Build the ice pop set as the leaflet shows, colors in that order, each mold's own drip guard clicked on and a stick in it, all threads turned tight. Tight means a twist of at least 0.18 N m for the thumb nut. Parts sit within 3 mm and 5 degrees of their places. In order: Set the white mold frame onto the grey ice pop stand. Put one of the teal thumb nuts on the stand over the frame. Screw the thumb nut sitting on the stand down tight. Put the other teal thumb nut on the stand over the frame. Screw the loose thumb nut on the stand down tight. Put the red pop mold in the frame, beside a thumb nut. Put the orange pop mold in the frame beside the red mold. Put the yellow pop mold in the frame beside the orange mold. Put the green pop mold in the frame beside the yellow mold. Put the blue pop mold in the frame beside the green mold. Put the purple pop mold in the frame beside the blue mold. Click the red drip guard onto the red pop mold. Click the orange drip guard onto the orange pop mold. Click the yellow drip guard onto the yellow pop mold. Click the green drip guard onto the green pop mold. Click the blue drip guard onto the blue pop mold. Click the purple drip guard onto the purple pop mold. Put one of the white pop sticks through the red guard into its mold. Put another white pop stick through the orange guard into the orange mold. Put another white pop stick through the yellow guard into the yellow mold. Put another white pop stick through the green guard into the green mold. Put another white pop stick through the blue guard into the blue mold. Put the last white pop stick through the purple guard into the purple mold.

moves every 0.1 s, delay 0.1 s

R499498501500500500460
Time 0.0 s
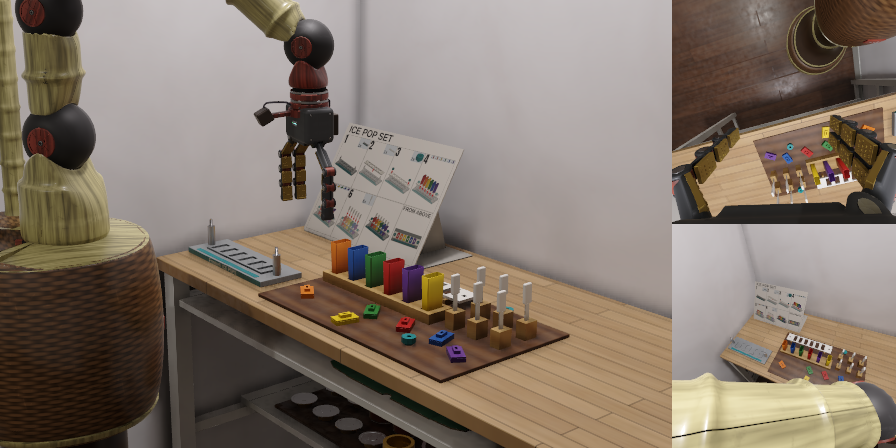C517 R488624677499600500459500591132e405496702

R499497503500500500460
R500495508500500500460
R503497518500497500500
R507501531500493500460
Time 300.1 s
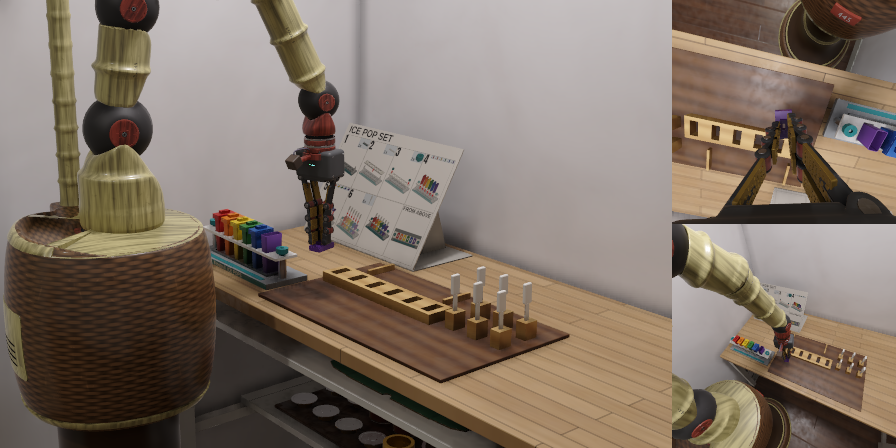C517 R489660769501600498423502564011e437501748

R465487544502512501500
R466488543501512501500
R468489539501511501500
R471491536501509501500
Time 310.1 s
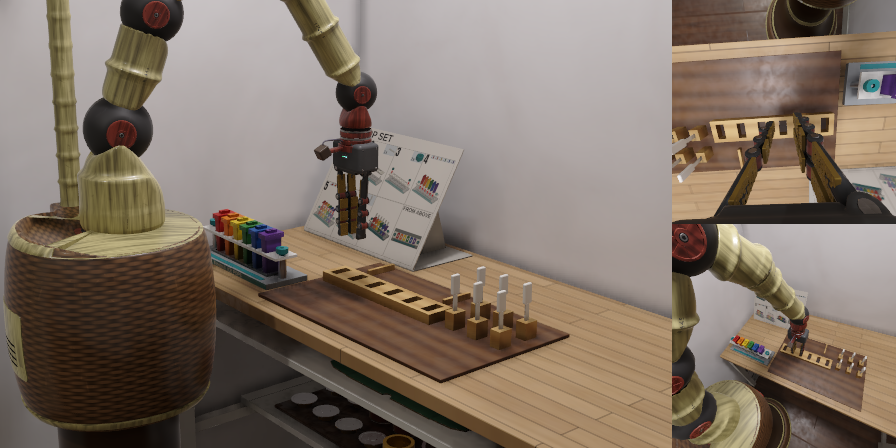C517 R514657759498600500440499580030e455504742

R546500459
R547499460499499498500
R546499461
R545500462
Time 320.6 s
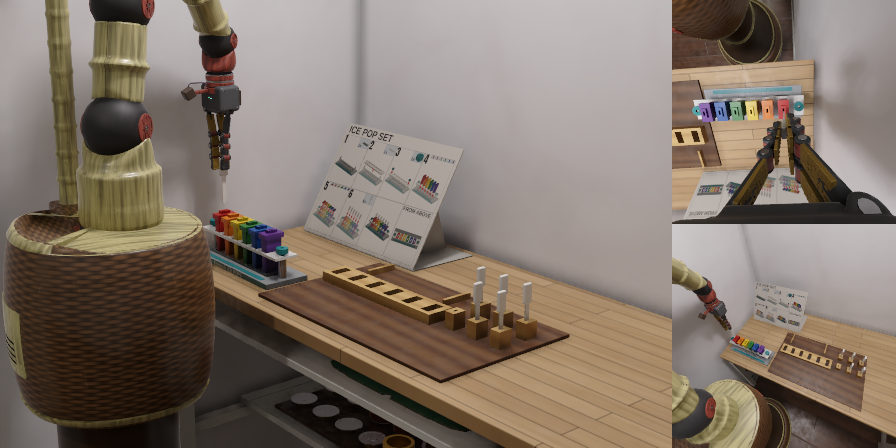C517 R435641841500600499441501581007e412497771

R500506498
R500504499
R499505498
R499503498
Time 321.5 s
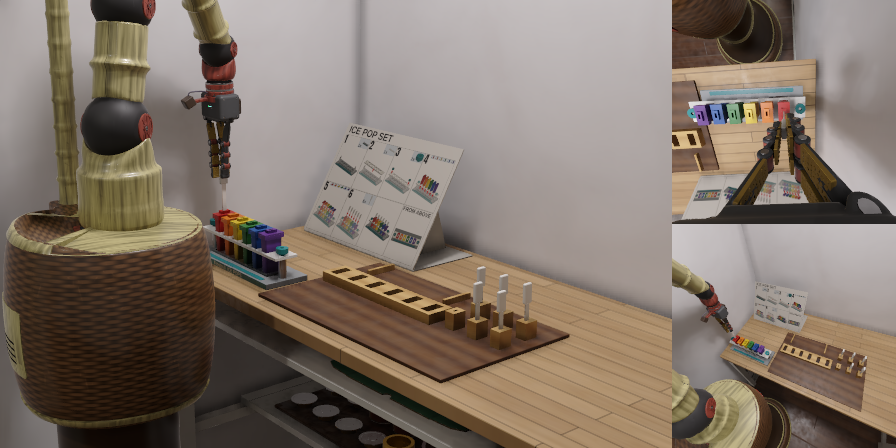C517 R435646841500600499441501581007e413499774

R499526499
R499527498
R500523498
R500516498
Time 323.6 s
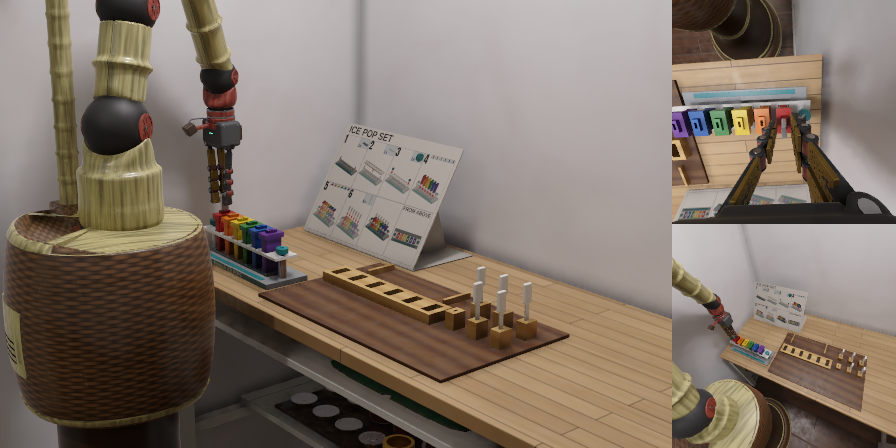C517 R435659840500600500441500581022e415503781

R512472490
R524477480
R535486470
R543492466
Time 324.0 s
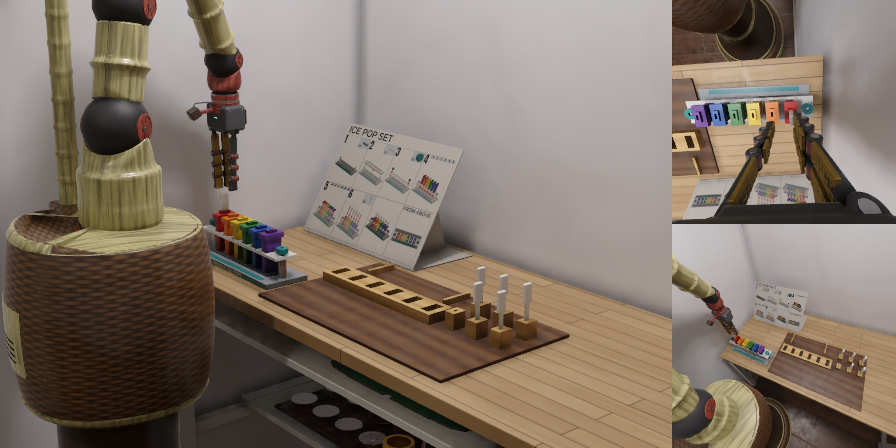C517 R442649835500600500441500581030e417499771

R545498463499499499500
R546500463
R546502462
R547502462
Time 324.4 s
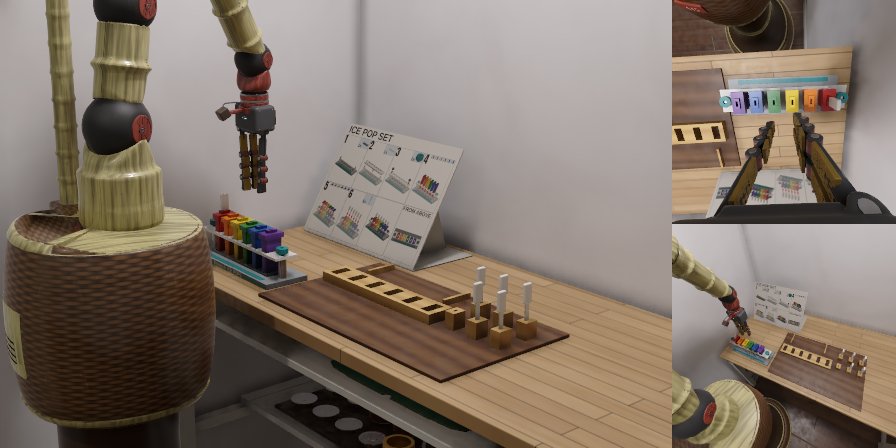C517 R460649821500600500440500580030e424498765

R548503461
R548503461
R547503461
R547502462
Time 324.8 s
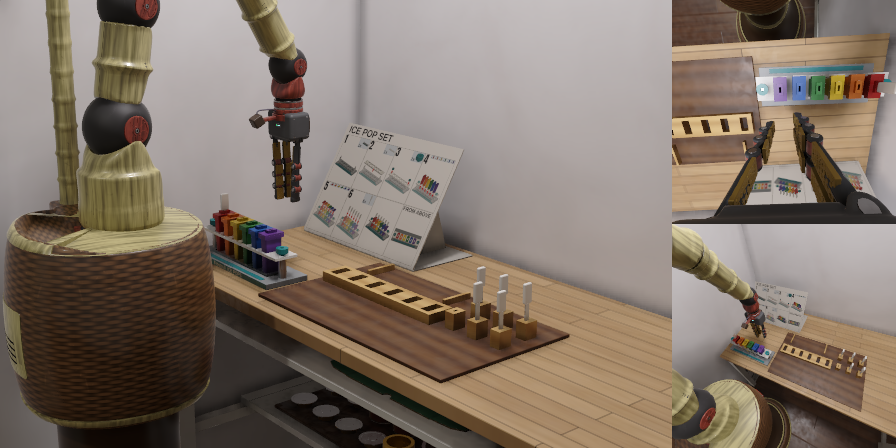C517 R479650806499600500440499580030e433499759

R548502462
R548503462499499499500
R548503462
R547503461
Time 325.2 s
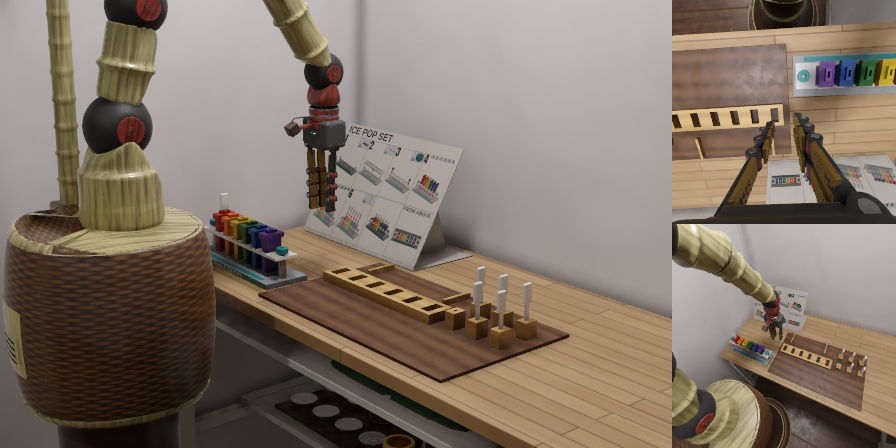C517 R499652791499600501440499580030e443502754

R547503461
R547502462
R548502462
R548502462
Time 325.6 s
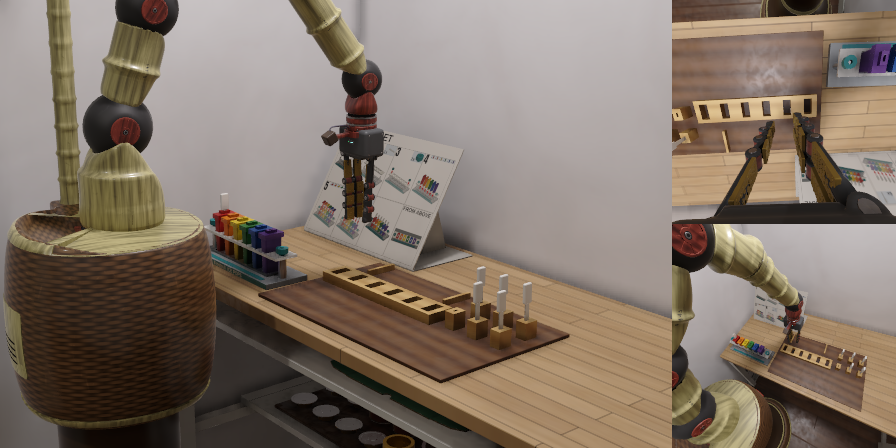C517 R518653776499600501440499580030e454506749

R548503462
R548503462
R547503461499499499500
R547502462
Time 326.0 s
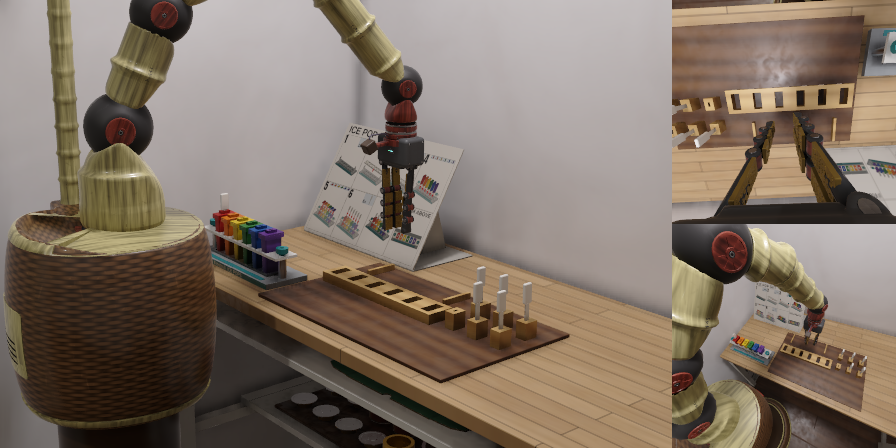C517 R537655760499600501440499580030e466512742

R547502463
R546503464
R543504465
R540505468
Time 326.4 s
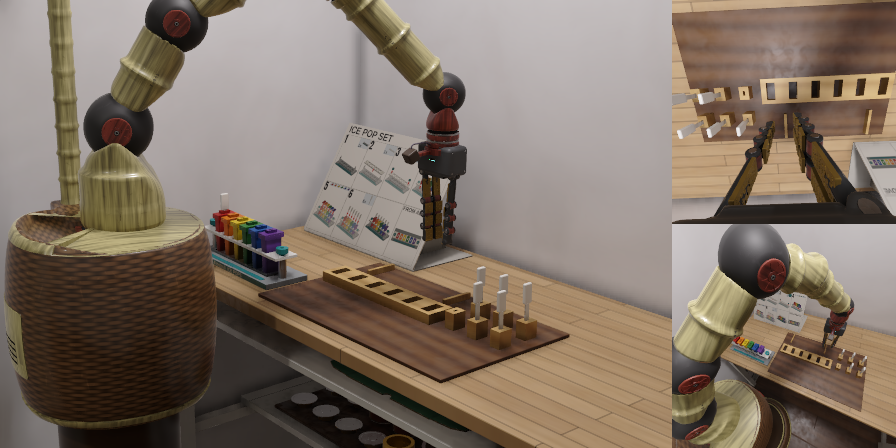C517 R556656745499600500439499579030e477521735

R533506474
R526507480
R517506487
R509505493
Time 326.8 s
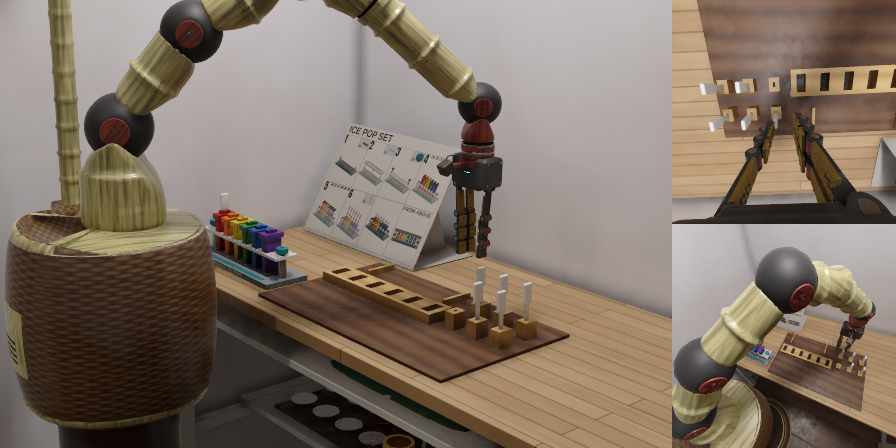C517 R569660735499600500439499579030e484528731

R503503497
R500501499
R499499500500500499500
hold
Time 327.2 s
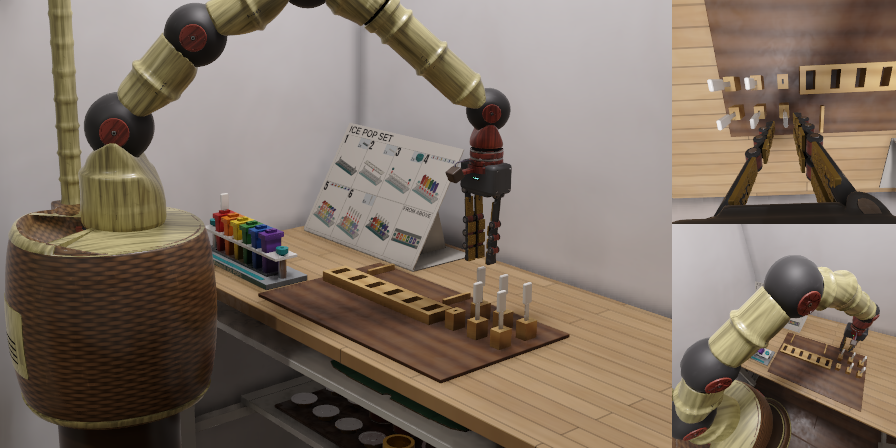C517 R571661734500600500439500579030e485530731

hold
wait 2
R499498502
R498498502
R498498502
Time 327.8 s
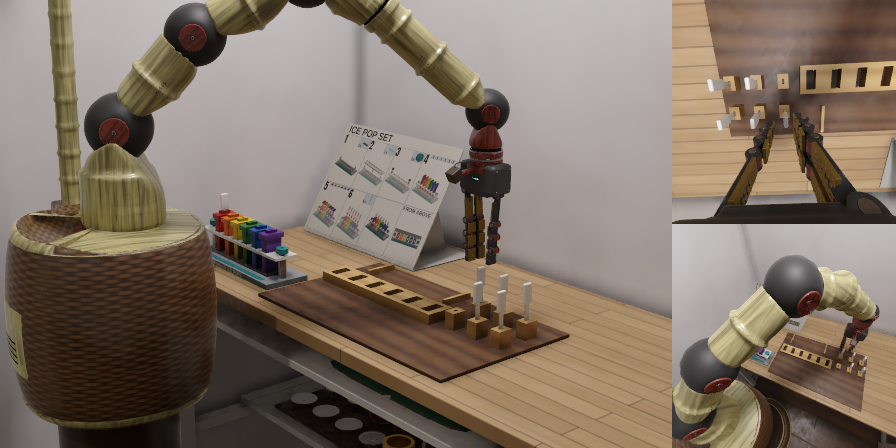C517 R571661734500600500439500579030e485529731

hold
hold
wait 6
R498504500500500500496
R498510499
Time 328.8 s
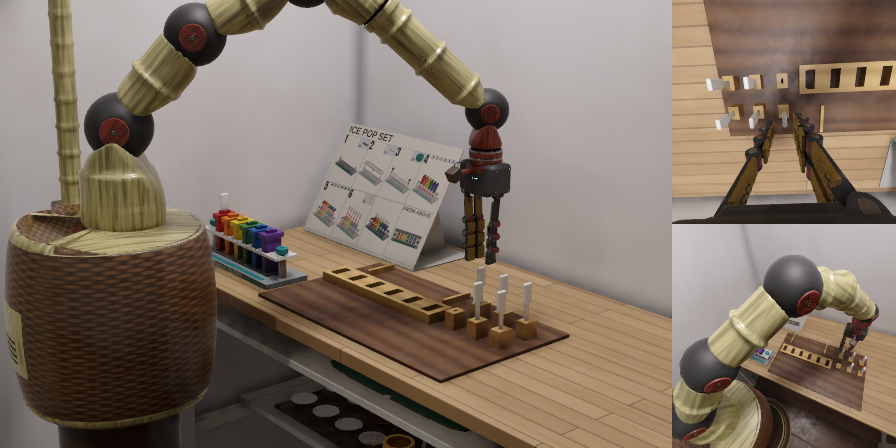C517 R571661734500600500439500579030e485530731

R498517499
R499519499
R498516500
R498509500
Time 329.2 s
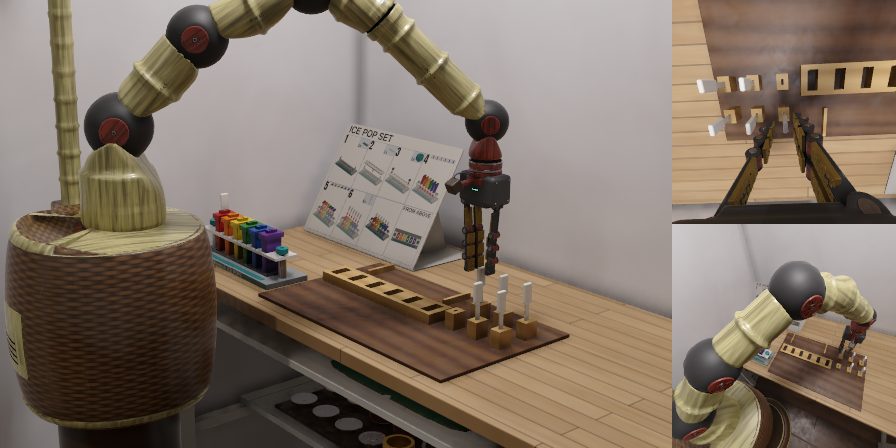C517 R571669734500600500439500579026e488534731

R498502501
R498500500
hold
R499499500500500500474
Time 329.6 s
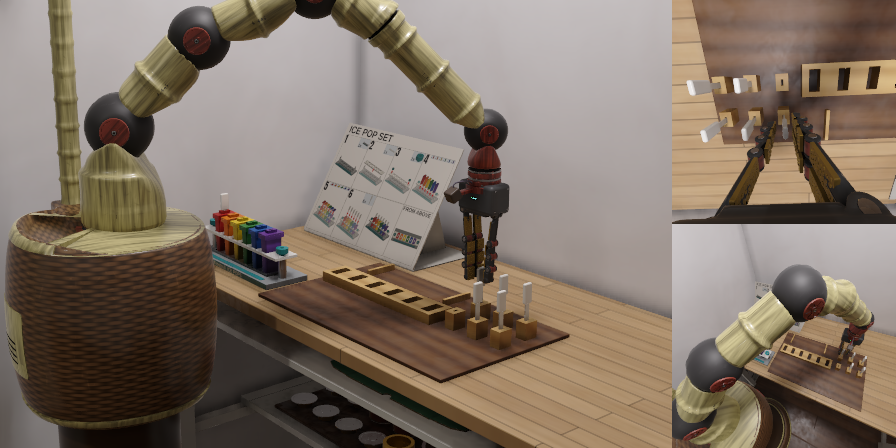C517 R570671734500600500439500579026e488534731

R499498501
hold
hold
hold
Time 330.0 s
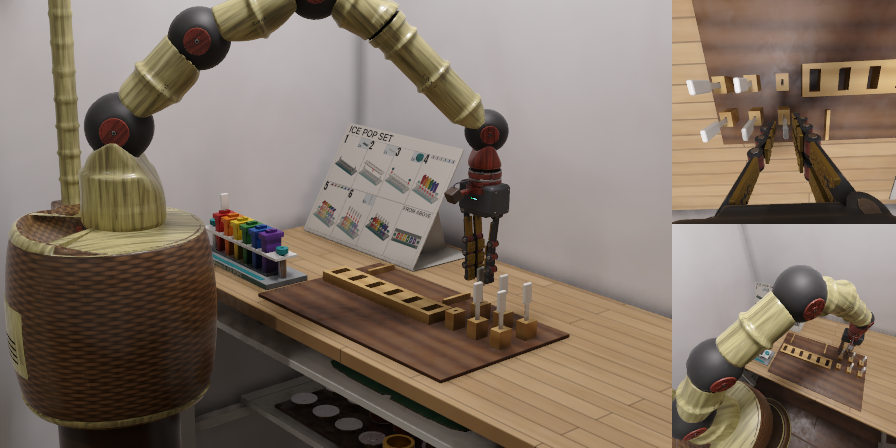C517 R571671734500600500439500579026e488535731

hold
hold
hold
hold
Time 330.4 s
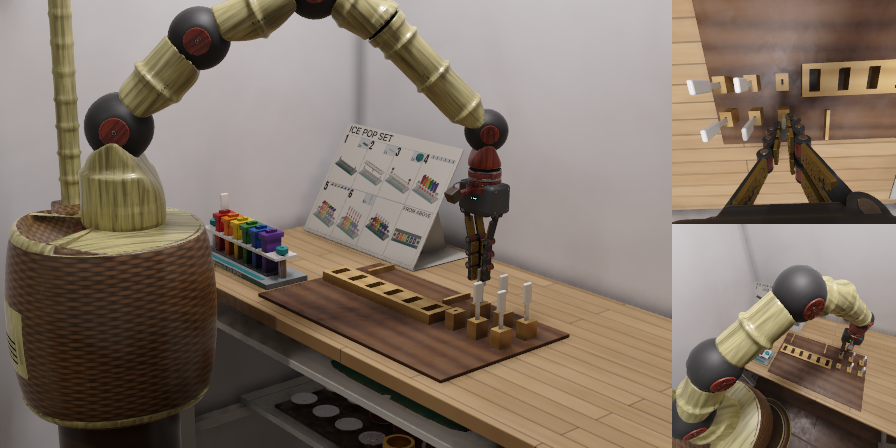C517 R571671734500600500439500579008e488535731

hold
R498497500
R498492500
R498486500
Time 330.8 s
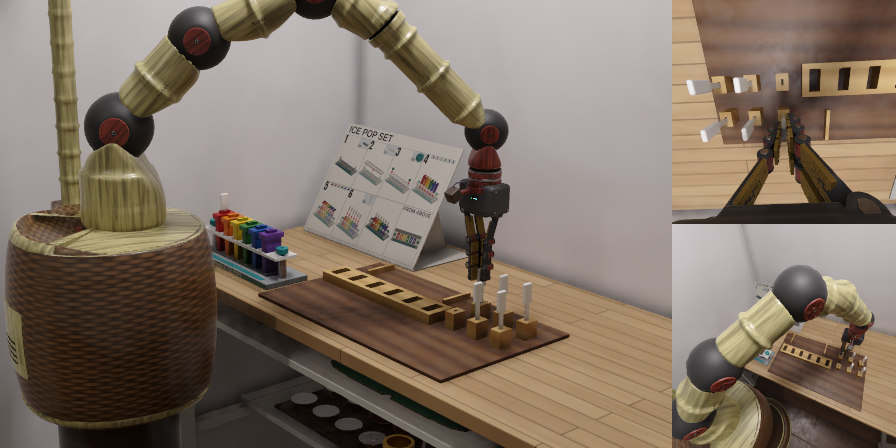C517 R570671734500600500439500579007e488534731

R499478500
R498474501
R493475505
R485479511
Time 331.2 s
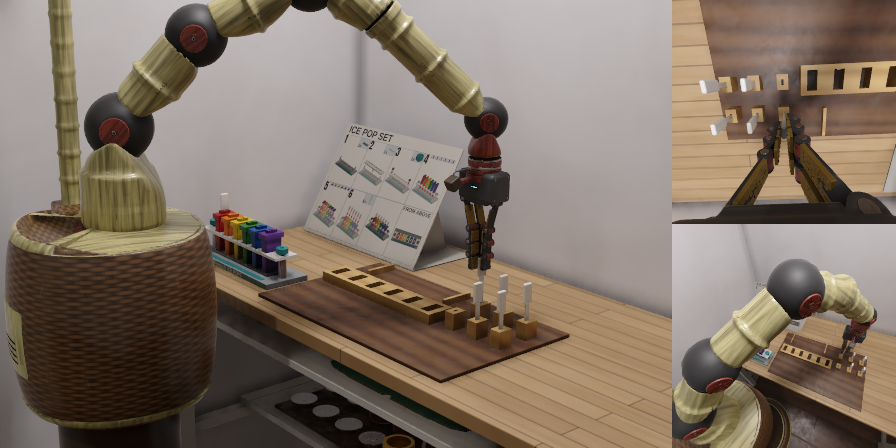C517 R570663734500600500439500579007e484529731

R474484520
R465485527
R457487532
R454488534
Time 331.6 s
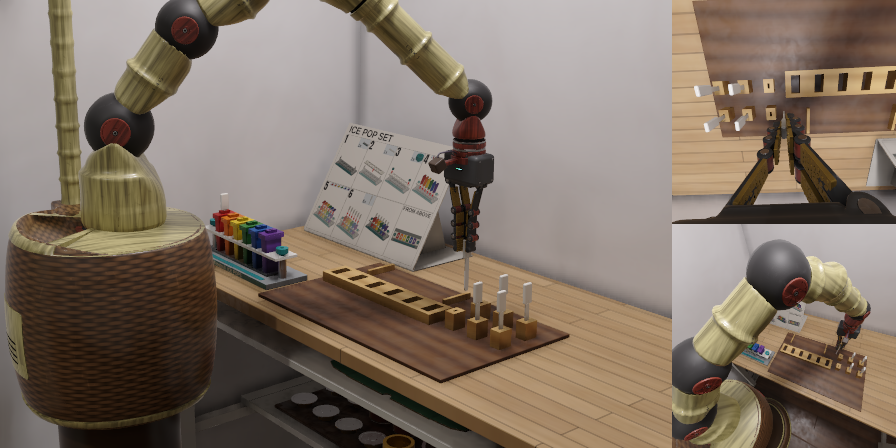C517 R559657742501600500439500579007e475519736

R453489535
R452490536
R452490536
R451491536
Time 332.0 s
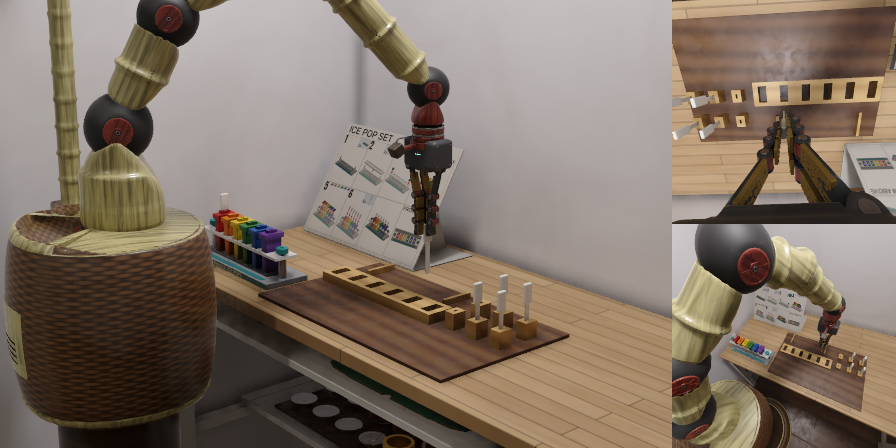C517 R541653757501600500439501579007e462510742

R452491536501501500500
R452491536
R452491536
R452490536
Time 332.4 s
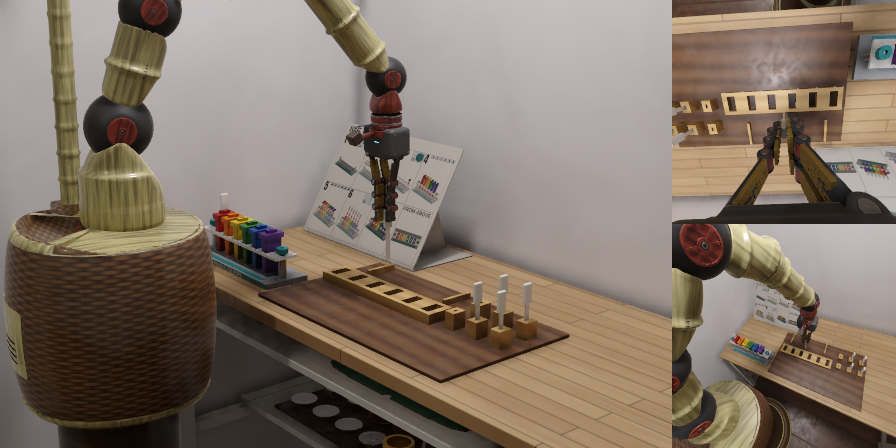C517 R521650771502600500440501580007e449504747

R452490536
R452491536
R452491536
R452491536
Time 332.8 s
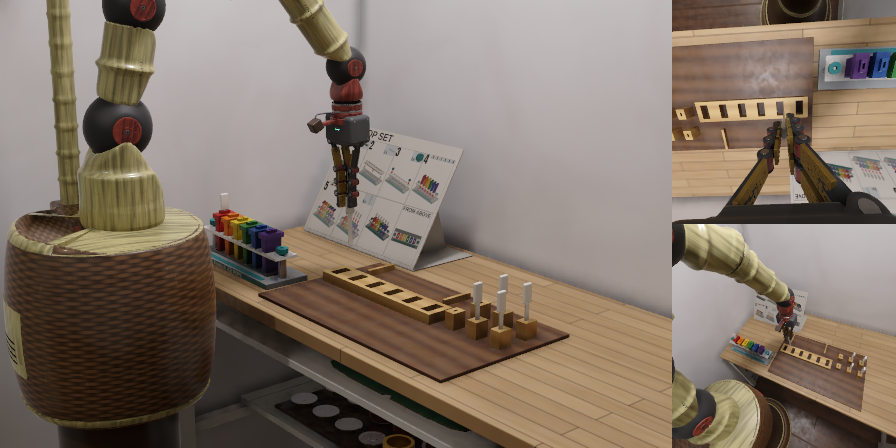C517 R502646786502600499440502580007e437499752

R452490535501501501500
R452490535
R452490536
R452491536
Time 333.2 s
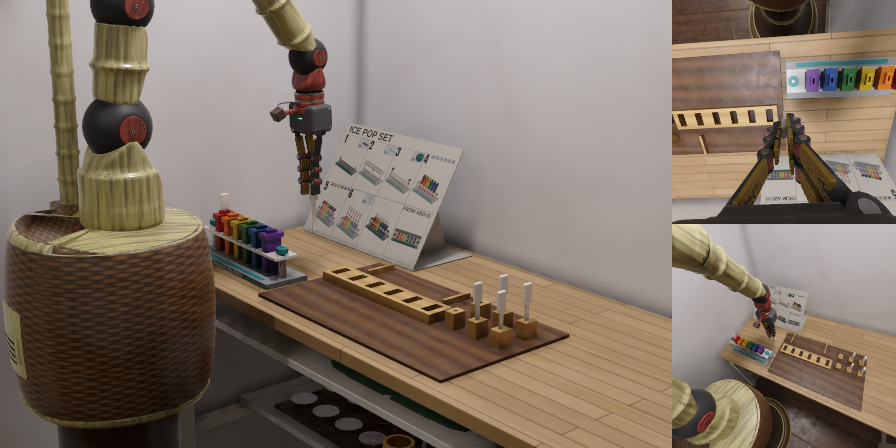C517 R483643801502600499440502580007e426496754

R452490536
R452490535
R453490535
R454492534
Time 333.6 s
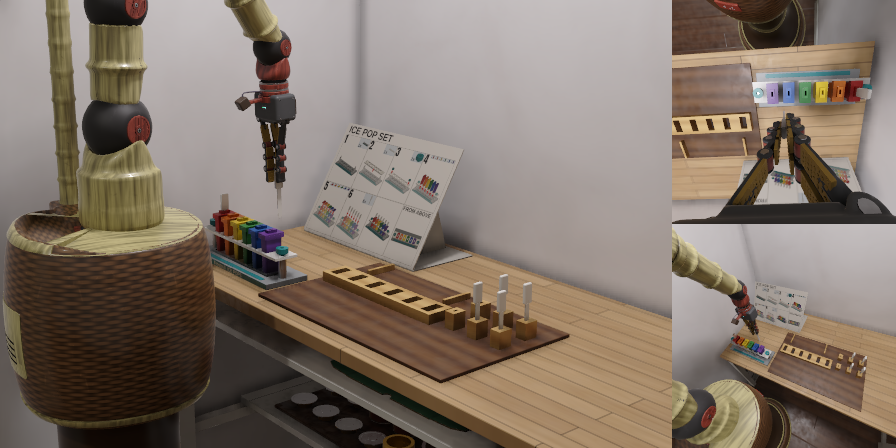C517 R463640816503600499440502580007e418495757

R457493532
R461495529501501501500
R468498524
R475500518
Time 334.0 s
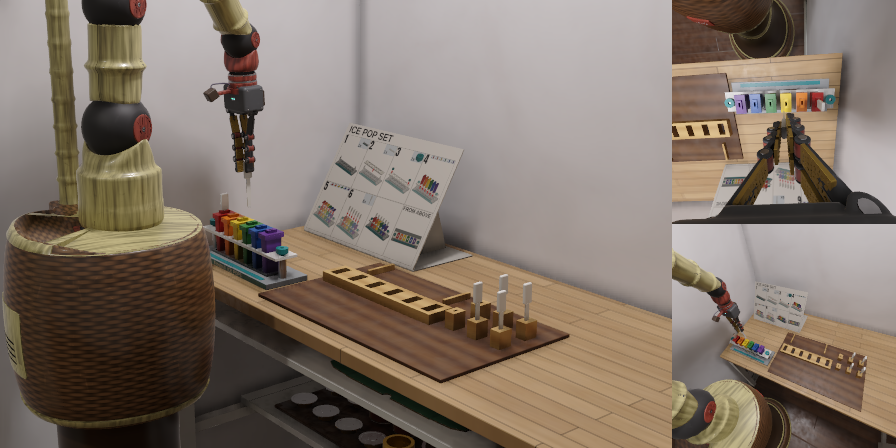C517 R447638828503600499441502581007e413495761

R485502511
R492503506
Re505499513
R499500500
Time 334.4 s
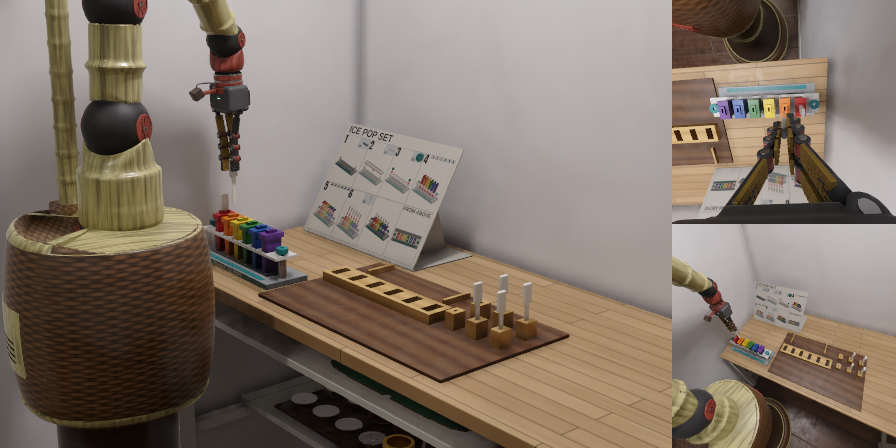C517 R441640833502600500441501581007e412496764

hold
hold
hold
hold
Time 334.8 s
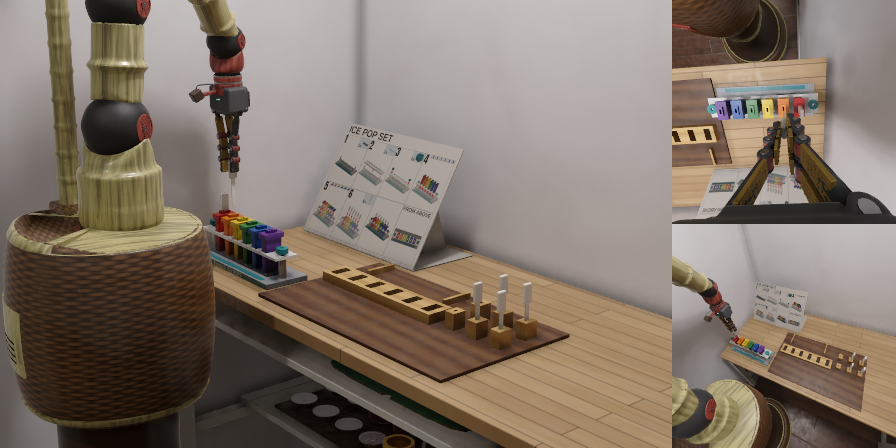C517 R441640833502600500441501581007e412495764

hold
R500499498
R500499497
R500498497
hold
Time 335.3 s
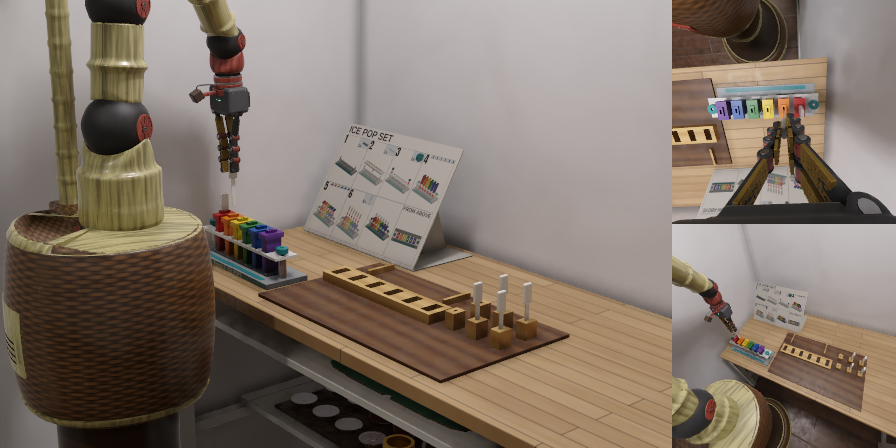C517 R441640833502600500441501581007e412495764

hold
hold
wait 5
R498503498
R497508497
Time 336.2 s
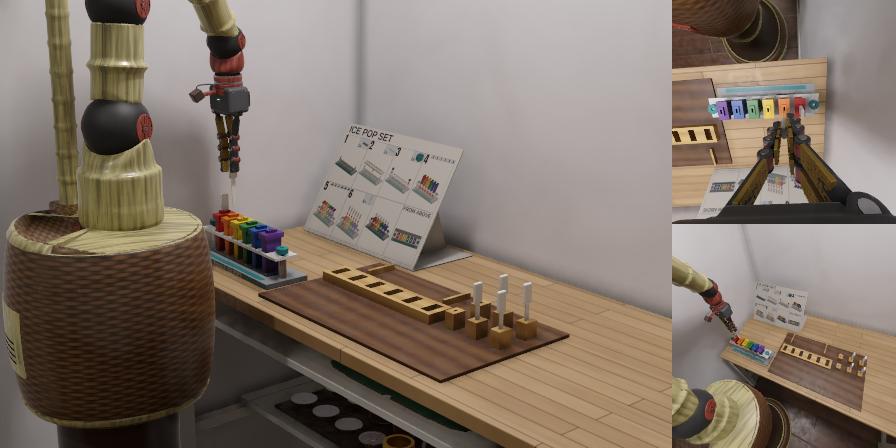C517 R441640833502600500441501581007e412495764

R497509497
R498506498
R499505499
R499505498
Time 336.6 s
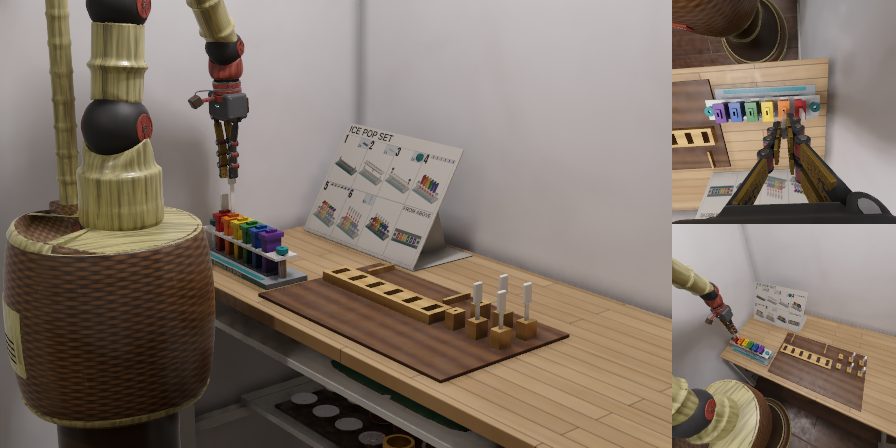C517 R440644832502600500441501581007e413497766

R500503498
hold
hold
hold
R499503499
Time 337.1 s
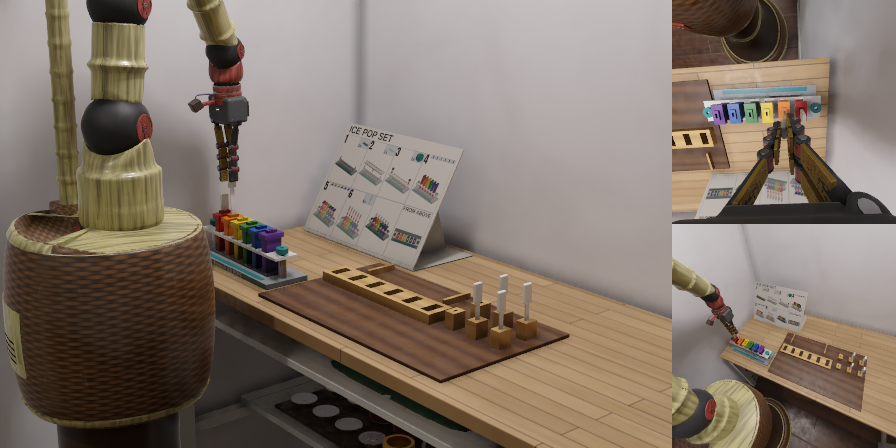C517 R441645832502600500441501581007e413497767

R499510499
R500520499500500501500
R500526499
R501527499e511512525
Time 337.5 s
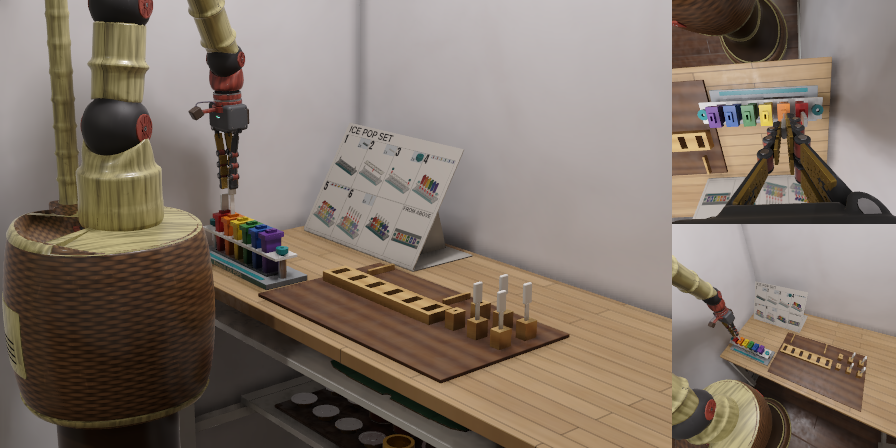C517 R441653832501600499441501581007e416500773

R500523498501499500500
R500515498
R499510497
R499503499500500500500
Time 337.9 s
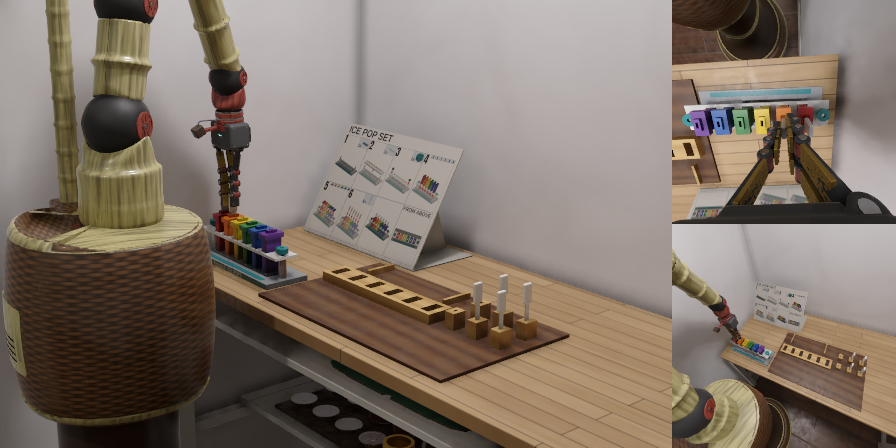C517 R441661832501600500440500580007e418503778

hold
hold
hold
R500499498500500500515
hold
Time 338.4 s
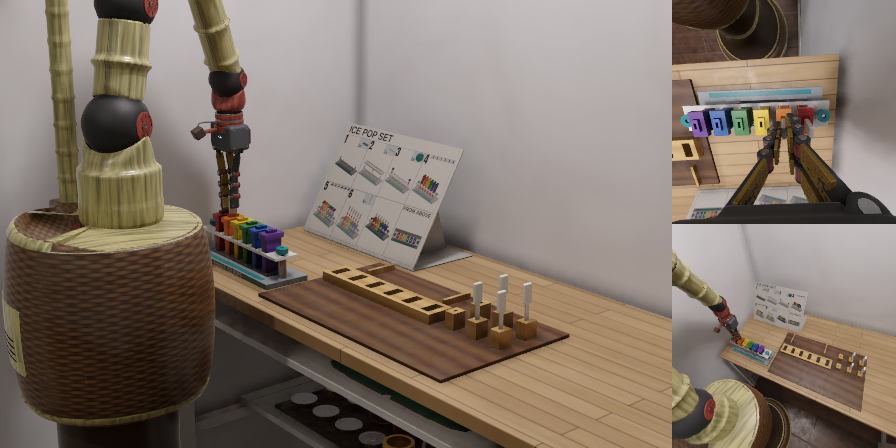C517 R441661832500600499440501580007e419504779

hold
hold
hold
hold
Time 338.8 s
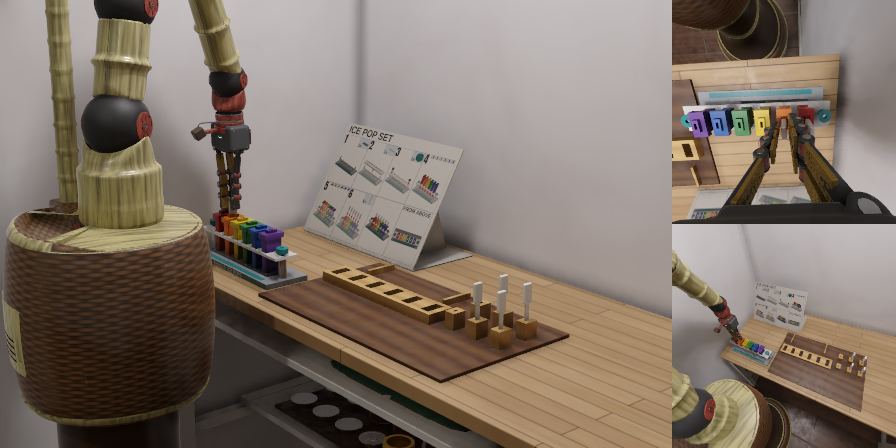C517 R441661832500600499440501580022e419504779

hold
hold
R499495499
R499490499
R500482498501500500508
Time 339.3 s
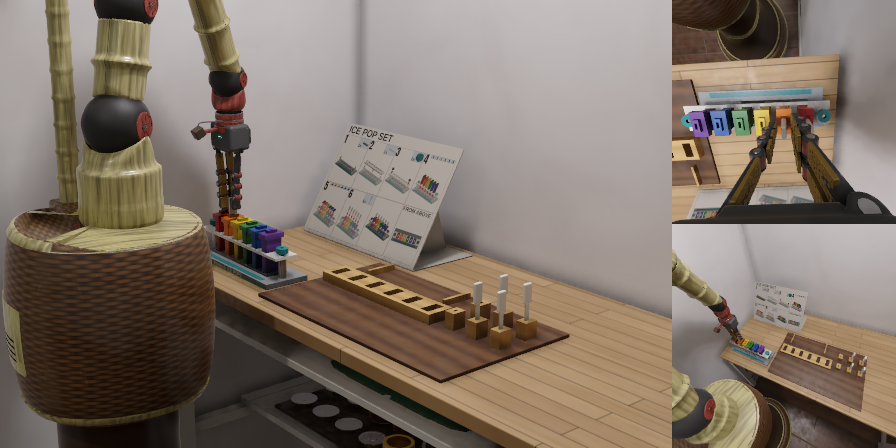C517 R441660832500600499440501580022e418503778

R502475497
R509473490
R519477480
R529484470
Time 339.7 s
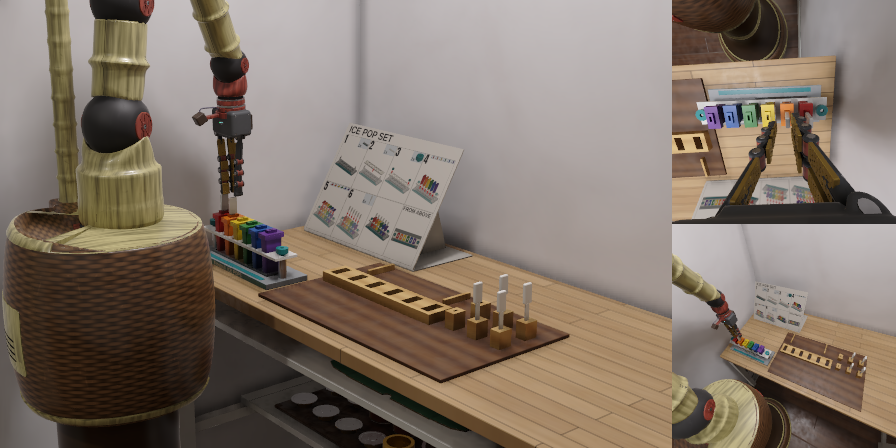C517 R444650829500600500440500580029e417498769

R536491465
R539497461499500500500
R541500460
R541502459
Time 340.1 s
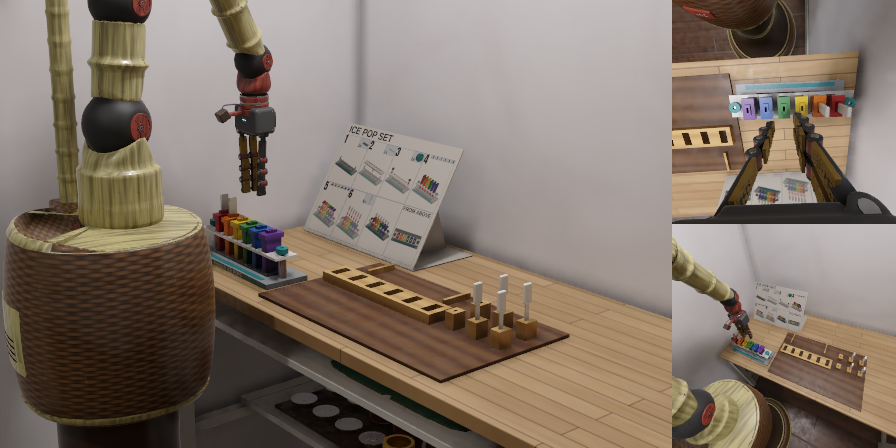C517 R460649814499600501440499580030e422496761

R541502459
R541503458
R541503458
R541503458
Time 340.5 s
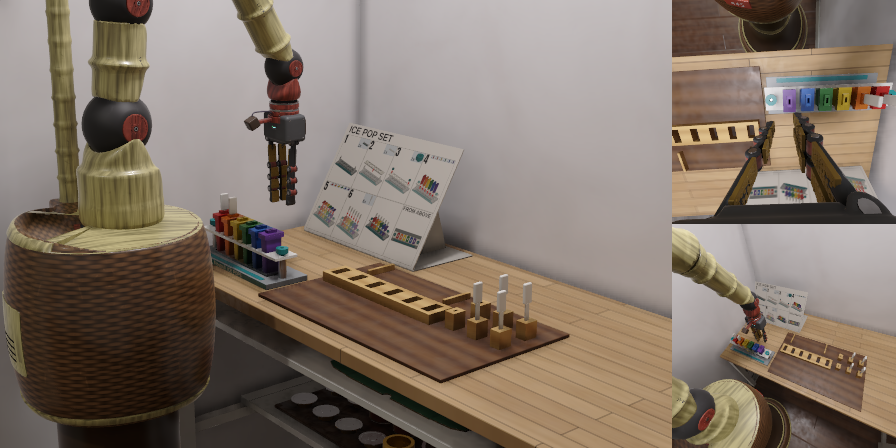C517 R476650798499600501440499580030e429497755

R541503459499499499500
R542503459
R542503459
R542502459
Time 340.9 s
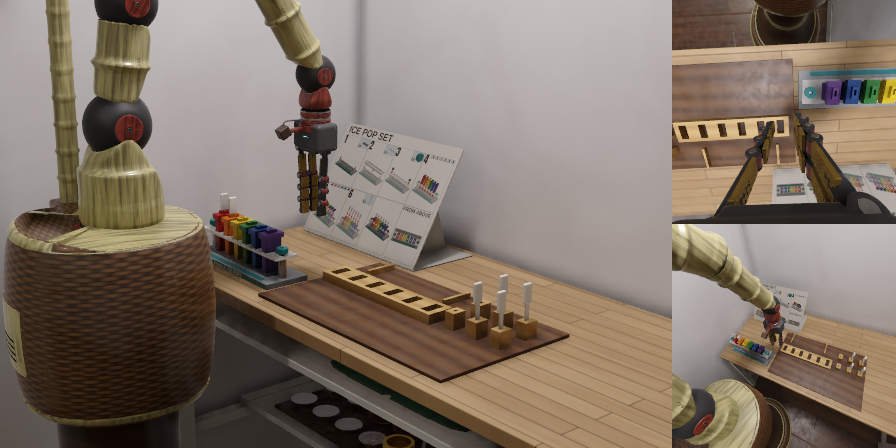C517 R493652782499600501440498580030e438499750

R541503458
R541503458
R541503458
R542502459
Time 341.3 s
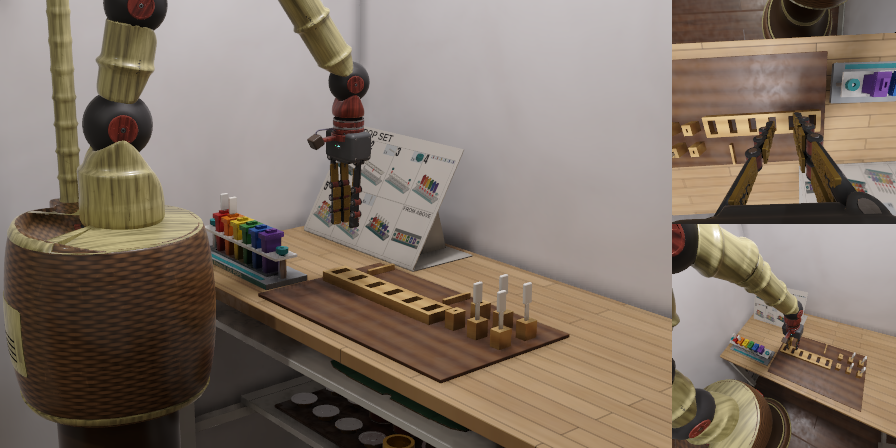C517 R510653765499600501440498580030e448502744

R541503459
R541503459499499499500
R542503459
R542502459
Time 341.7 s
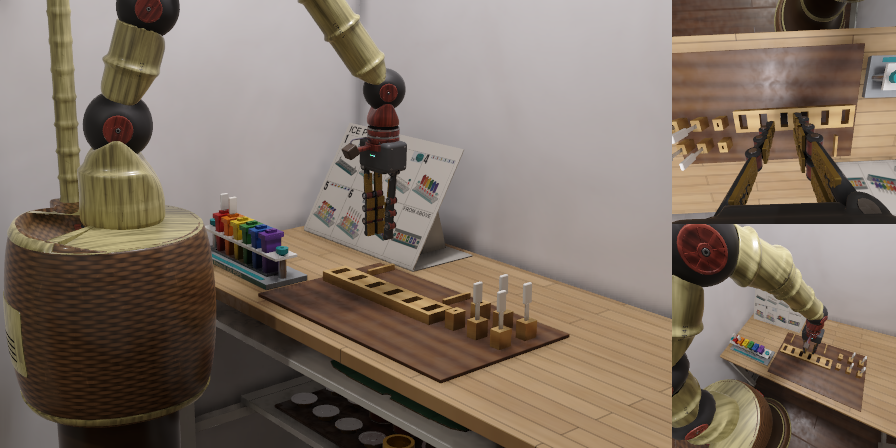C517 R527655749499600501439498579030e458507737

R541503460
R541503460
R541503460
R540502460
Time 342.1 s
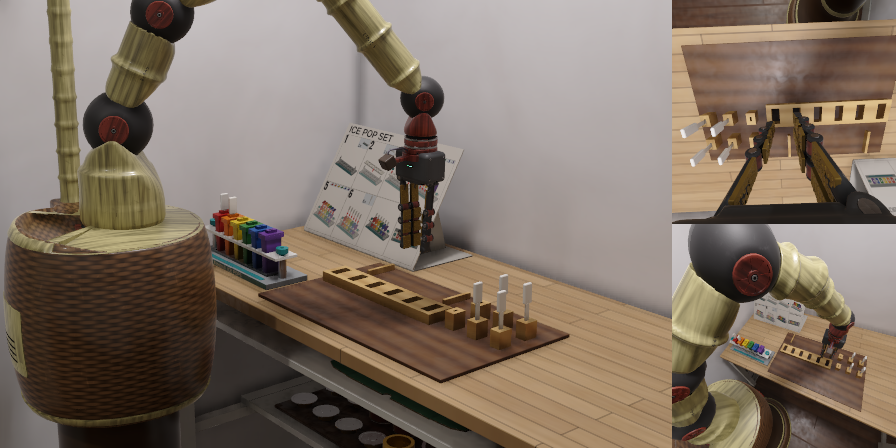C517 R544656733499600501439498579030e469513730

R539503461
R536504464
R533505468
R527506474
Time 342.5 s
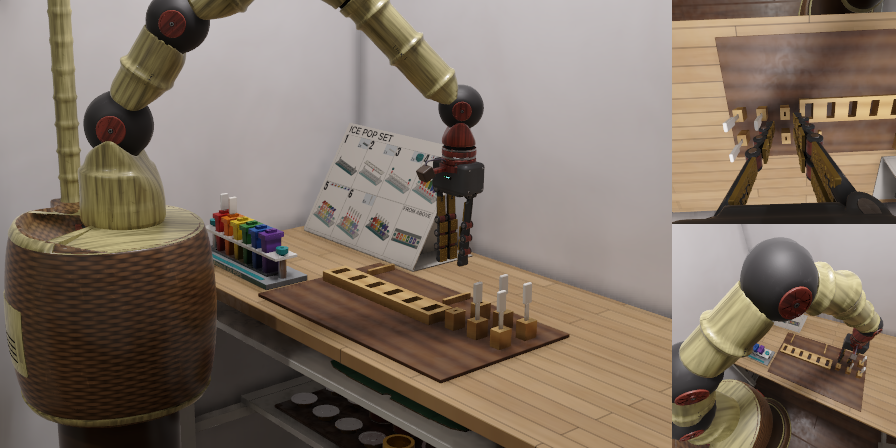C517 R559658718498600501439498579030e478522722

R521506480
R514505487
R507504492
R502503497499499499500
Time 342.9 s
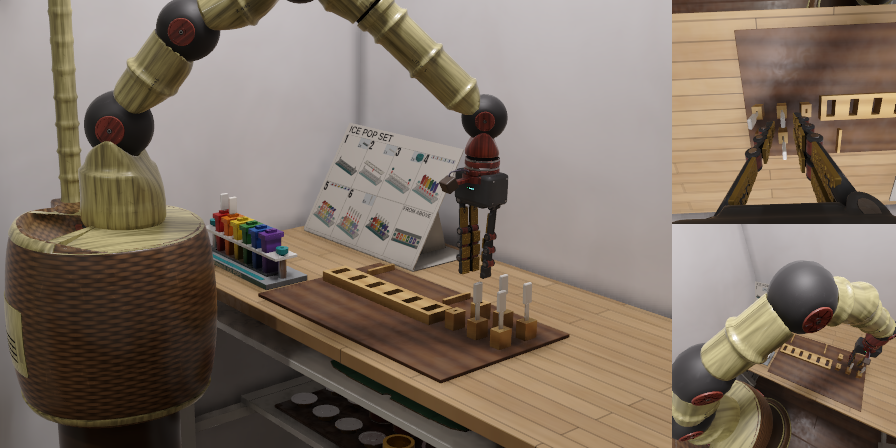C517 R566661711499600501439498579030e483527719

R500501499
hold
hold
hold
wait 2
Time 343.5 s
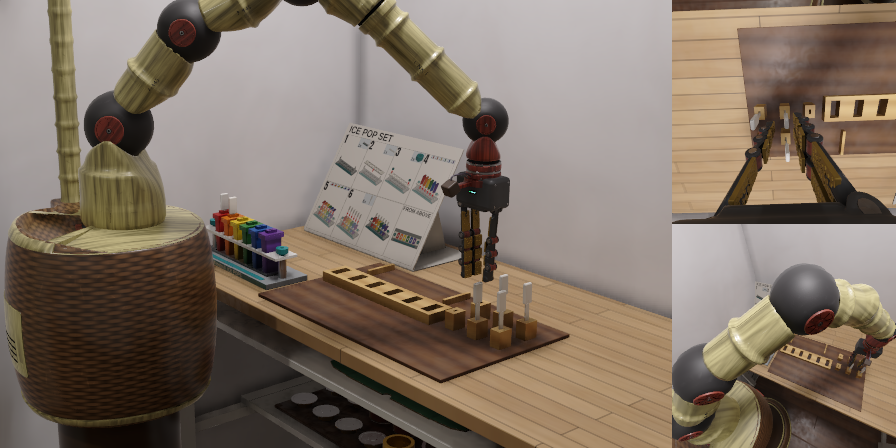C517 R566662711499600500438499579030e483528719

R498498502
hold
R498498502
hold
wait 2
